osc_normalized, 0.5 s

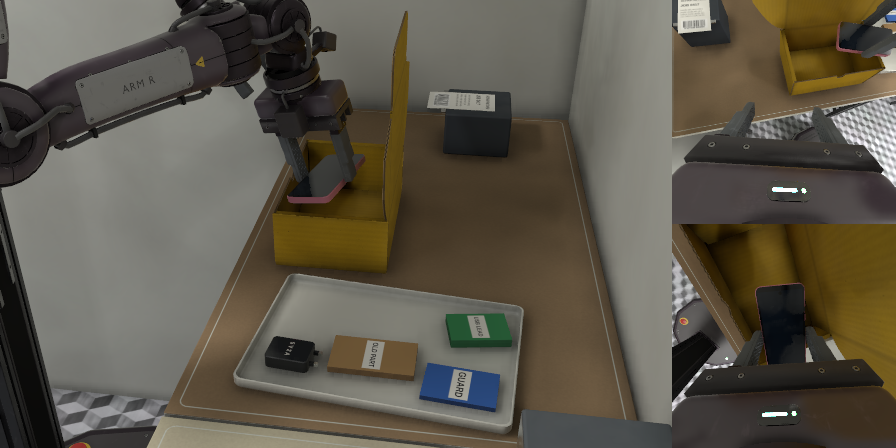R 403 -41 121, 27 3 -96, 84 -49 22, 62. L 321 212 158, 58 -33 -74, -50 -87 0, 83. Base. Camera 336 -977 593, 7 86 -51, 100 -9 -1

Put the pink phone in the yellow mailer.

[0.120, 0.245, -0.219, -0.026, 0.104, 0.396, -0.05, 0.000, 0.000, 0.000, 0.000, 0.000, 0.000, -0.51, 0.000, 0.000, 0.000]
